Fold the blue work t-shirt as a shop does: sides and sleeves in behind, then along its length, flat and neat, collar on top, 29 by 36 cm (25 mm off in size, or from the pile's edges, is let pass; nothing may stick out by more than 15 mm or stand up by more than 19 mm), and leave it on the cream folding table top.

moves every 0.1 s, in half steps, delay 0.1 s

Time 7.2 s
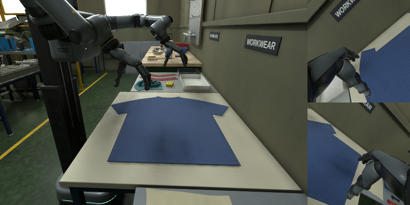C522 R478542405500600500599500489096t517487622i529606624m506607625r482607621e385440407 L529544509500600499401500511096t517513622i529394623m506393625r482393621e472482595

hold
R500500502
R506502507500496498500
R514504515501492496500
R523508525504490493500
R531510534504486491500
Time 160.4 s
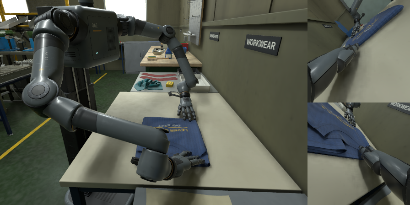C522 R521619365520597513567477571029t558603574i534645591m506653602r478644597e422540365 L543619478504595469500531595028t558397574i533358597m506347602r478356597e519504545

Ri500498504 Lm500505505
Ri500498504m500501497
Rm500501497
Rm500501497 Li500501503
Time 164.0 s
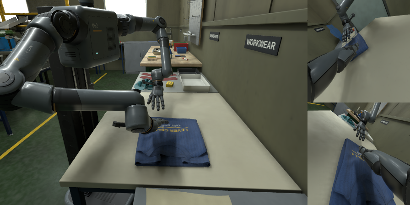C522 R495602403510598518536479591027t558603574i533641599m506653601r478644597e403531357 L500604487501598479498521598028t558397574i533358597m506347601r478356597e506490569

R470510546500486502500 L468508504500500502500
R470512544500486502500 L472508503
R472512538502488501500 L478508501
R484508520 L488504501
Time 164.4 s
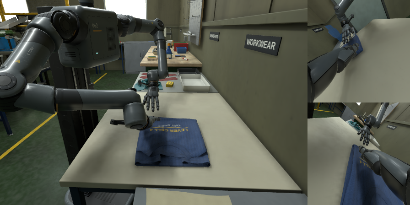C522 R488605413506598519527480594027t558603574i533641599m506653601r478644597e402532358 L493606488500598479498521598028t558397574i533358597m506347601r478356597e503494573

hold
hold
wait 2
R500498500
hold
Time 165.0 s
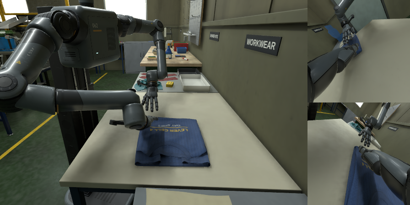C522 R487605415506598520525479594027t558603574i533641599m506653601r478644597e402533359 L492606488500598479498521598028t558397574i533358597m506347601r478356597e502495574

hold
hold
R498504500 L499510496
R499506502 L496520493498500500500e493528504
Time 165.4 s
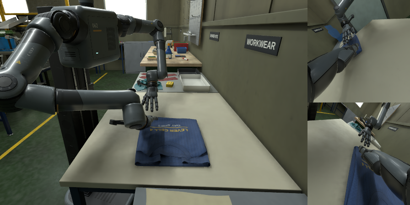C522 R487605415506598520525479594027t558603574i533641599m506653601r478644597e402533359 L492606487500598479498521598028t558397574i533358597m506347601r478356597e502495574

R499508502 L496524491
R499510502 L498522490496500499500
R498512500 L498522490
R500512500 L498520490498500499500
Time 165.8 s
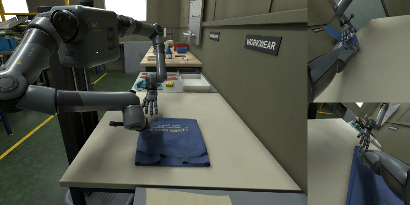C522 R487607415506598520525479594027t558603574i533641599m506653601r478644597e402533359 L492612485500597477498523597028t558397574i533358597m506347601r478356597e501501574

R500512500 L498520490496500499500
R498512500 L496520491
R498512500 L496518491498500500500
R500514500 L498518490498500500500
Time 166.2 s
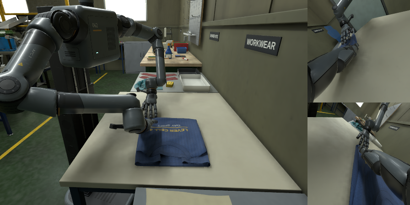C522 R487610415506598520525479594027t558603574i533641599m506653601r478644597e402535360 L491616483500597475498525597028t558397574i533358597m506347601r478356597e500507573

R500516500 L497518488496500499500
R500518498 L498516490
R499520496 L497510495
R499520496 Lm500503503
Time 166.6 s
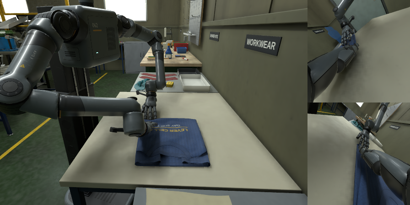C522 R487614415506598520525479594027t558603574i533641599m506653601r478644597e402536361 L490619481501596472498528596030t558397574i533357596m506345599r478356597e500511572

R499516494
R498514492 Lm500504504
R500508490 L500504502
R499504488i500503496 Lm500504505
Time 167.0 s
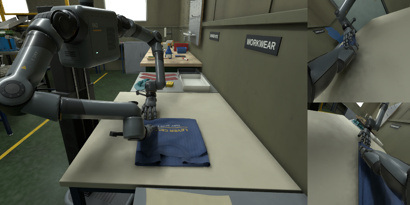C522 R486617414506598520525479594028t558603574i533641598m506654601r478644597e403537362 L490619480501596471498529596029t558397574i533357596m506346599r478356597e499512572

R498504484 Li500501501
R497504480m500499501 Lm500505506
R498502476i500502496
R498502474i500502495m500498501 Lm500505506
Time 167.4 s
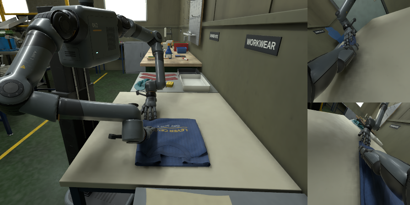C522 R486617410506598521525479594028t558603574i533643597m506654600r478644597e402537362 L490619480501596471498529596029t558397574i533357596m506346599r478356597e499512572

R497502472500500500500m500498501 Lm500506506
R497502470i500501496m500498502 Li500501502m500506507
R498502467i500499500
R498502467i500498503
